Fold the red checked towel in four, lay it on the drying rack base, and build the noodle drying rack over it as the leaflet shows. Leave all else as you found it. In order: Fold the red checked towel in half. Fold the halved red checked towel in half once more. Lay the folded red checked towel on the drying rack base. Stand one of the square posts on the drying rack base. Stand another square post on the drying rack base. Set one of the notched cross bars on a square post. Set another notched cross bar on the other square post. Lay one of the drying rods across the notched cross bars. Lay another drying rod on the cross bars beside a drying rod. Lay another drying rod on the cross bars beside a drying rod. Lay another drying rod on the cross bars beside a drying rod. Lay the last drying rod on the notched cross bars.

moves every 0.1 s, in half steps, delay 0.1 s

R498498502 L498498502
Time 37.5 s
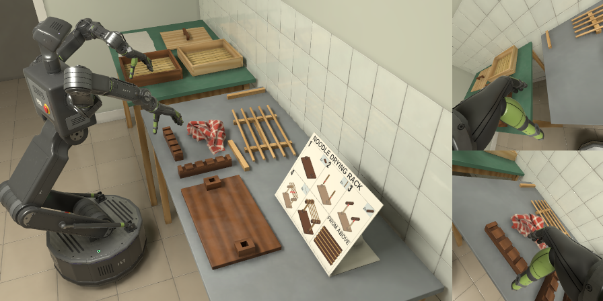C536 R425759651500600500574499567096t515488623i521606624m504606625r487607622l472604602e367670586 L385740743499600499427499432096t515512623i521394624m504394625r487393622l472396602e316696784

E510502
E535508
E568516
E598524
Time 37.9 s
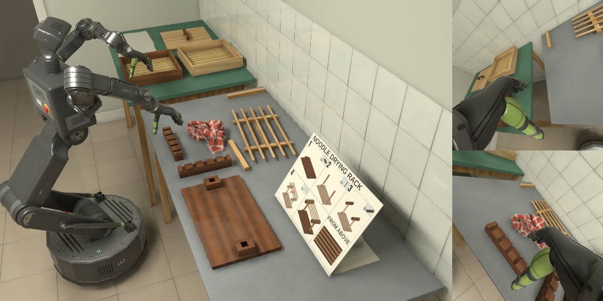C536 R425759651500600500574499567096t515488623i521606624m504606625r487607622l472604602e367670586 L385740743499600499427499432096t515512623i521394624m504394625r487393622l472396602e316696784

E616528
E616528
E597523
E564515
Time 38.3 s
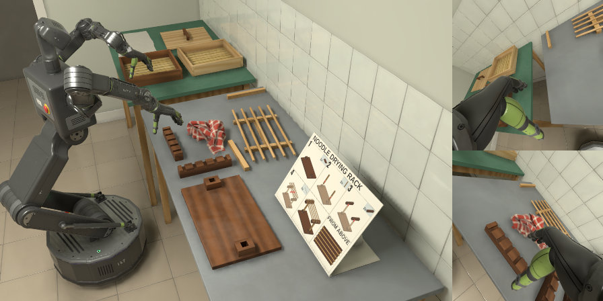C536 R425759651500600500574499567096t515488623i521606624m504606625r487607622l472604602e367670586 L385740744499600499427499432096t515512623i521394624m504394625r487393622l472396602e316696784

hold
hold
hold
hold
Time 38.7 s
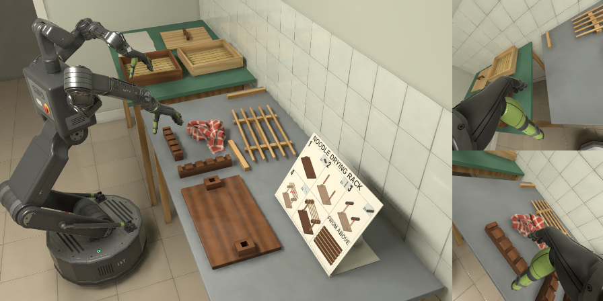C536 R425760651500600500574499567096t515488623i521606624m504606625r487607622l472604602e367670586 L385740744499600499427499432096t515512623i521394624m504394625r487393622l472396602e316696784

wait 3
Li499500500m500504500
Li498500500m500524497r500516501l500505502
Li496500500m501550480r500544493l502529507
Li495500500m502553457r502561465l506557491
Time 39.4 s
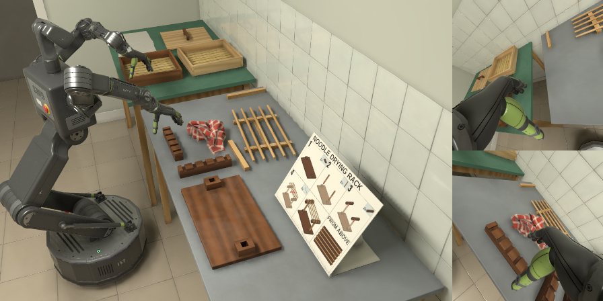C536 R425759651500600500574499567096t515488623i521606624m504606625r487607622l472604602e367670586 L385740743499600499427499432094t515512623i520394624m504412624r487405623l472400604e316696784

Lm502532458r503545448l507557463
Lm501511476r502517459l504530455
Lm500502492r501503483l500506469
Lm500501495r500500497l500500491
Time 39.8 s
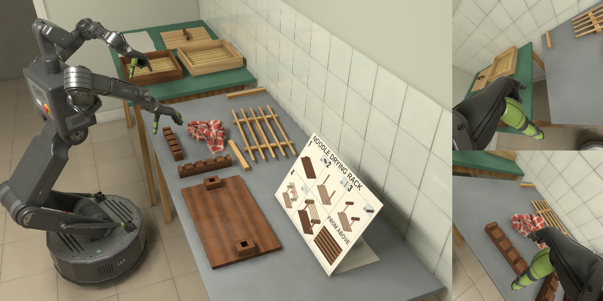C536 R425759651500600500574499567096t515488623i521606624m504606625r487607622l472604602e367670586 L385740743499600499427499432071t515512623i515396624m506456579r490459571l478462567e316696784

Lr500500496l501499496
Ri499500500m500496500
Ri497500500m500476497r500484501l500495502 Lr500500498l501500498
Ri496500500m501450480r500456492l502471507 Lr500500499l500500499
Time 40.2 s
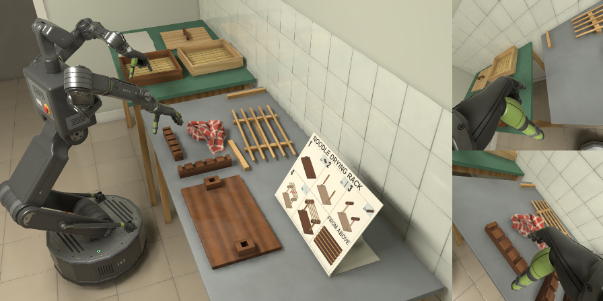C536 R425759651500600500574499567096t515488623i520606624m504603625r487606622l472604602e367670586 L385740743499600499427499432071t515512623i515396624m506457575r490460567l479461560e316696784

Ri496500500m502447456r502439465l506443491
Ri497500500m502468458r503455448l507443463
Rm501489476l504470455
Rl500494469
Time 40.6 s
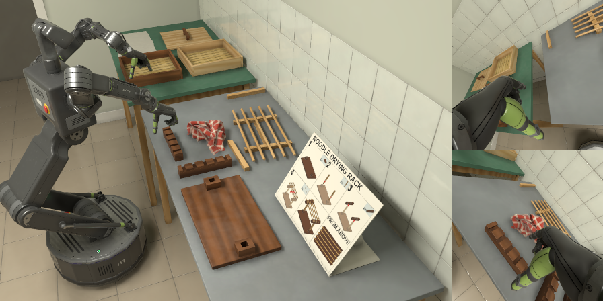C536 R425759651500600500574499567072t515488623i516605624m506545581r490540578l479539580e367670586 L385740743499600499427499432071t515512623i515396624m506457575r490460566l479461559e316696784

Rm500499495l500502489
Rr500501496l501501496
B503496493
Rr500500498 B509487480
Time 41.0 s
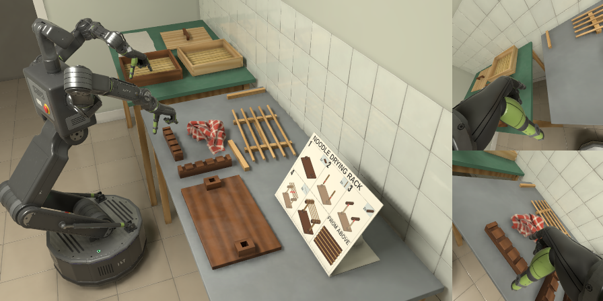C536 R425759651500600500574499567071t515488623i515604624m506543575r490540569l479539561e367670586 L385740743499600499427499432071t515512623i515396624m506457575r490460566l479461559e316696784

Rr500500499 B515476464
B521467450
B525460439
B527455432
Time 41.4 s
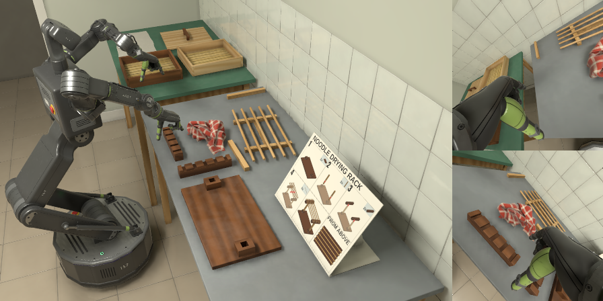C536 R431759637501600500580499560071t515488623i515604624m506543575r490540566l479539560e368670577 L401740733500600499420499440071t515512623i515396624m506457575r490460566l479461559e337696779

B527454431
B526456434
B524461441
B519469452
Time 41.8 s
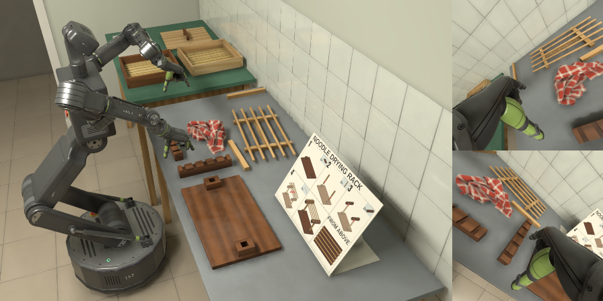C536 R444760600500600500592500540071t515488623i515604624m506543575r490540566l479539560e368670559 L436740700499600500409499459071t515512623i515396624m506457575r490460566l479461559e379696763

B514478466
B507489482
hold
L494498504
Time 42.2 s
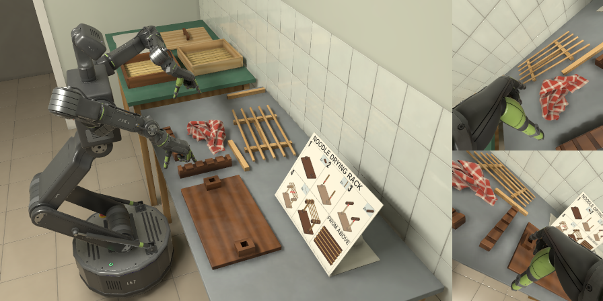C536 R446760585500600501595499532071t515488623i515604624m506543575r490540566l479539560e366669549 L447740686499600500405499467071t515512623i515396624m506457575r490460566l479461559e399696751

hold
hold
hold
hold
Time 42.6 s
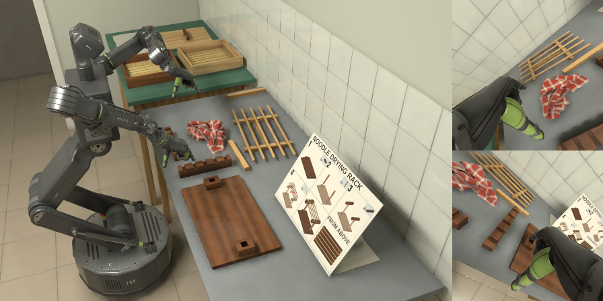C536 R445759586501600500595499532071t515488623i515604624m506543575r490540566l479539560e366670549 L446740686499600500406499467071t515512623i515396624m506457575r490460566l479461559e399696751

hold
R497496503
hold
hold
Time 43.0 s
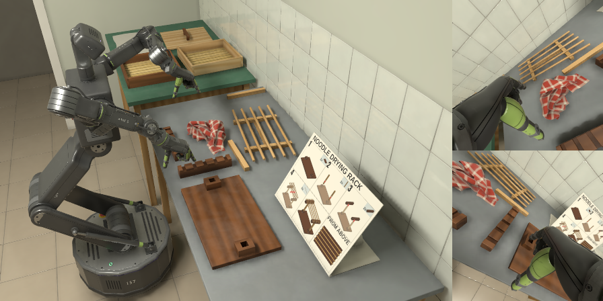C536 R446759586501600500595499532071t515488623i515604624m506543575r490540566l479539560e366670549 L446740686499600500406499467071t515512623i515396624m506457575r490460566l479461559e399696751

hold
R501500503
R504502506500498500500e506514487
R508506509502496501500e510526478
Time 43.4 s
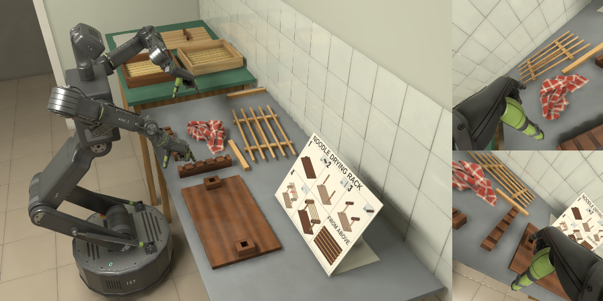C536 R446760586500600500595500532071t515488623i515604624m506543575r490540566l479539560e367670549 L446740686499600500406499467071t515512623i515396624m506457575r490460566l479461559e400696751

R509510510502494501500e514534473
R513512513502492501500e519540469
R516514516502490501500e525548464
R521516520502490501500e531556464
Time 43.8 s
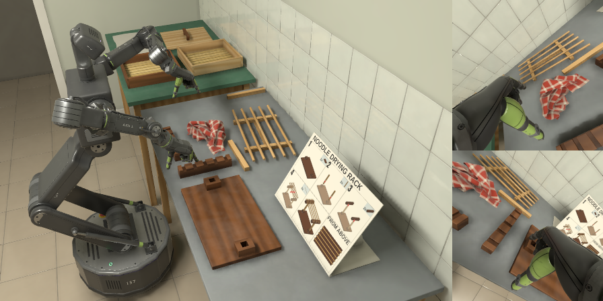C536 R449762588500600502593500537071t515488623i515604624m506543575r490540566l479539560e370676544 L446740686499600500406499467071t515512623i515396624m506457575r490460566l479461559e400696751

R523516525502488501500e537564466
R528518531502486501500e543574466
R531518534502486501500e548580470
R533518539502486501500e551584473
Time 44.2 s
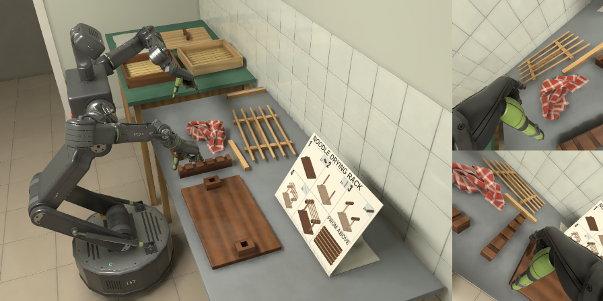C536 R454767594498600504589500546071t515488623i515604624m506543575r490540566l479539560e378690536 L446740686499600500406499467071t515512623i515396624m506457575r490460566l479461559e399696751

R535516546503486499500e560584485
R535514552503486499500e562586492
R536512557501486498500e567590502
R536508561501484496500
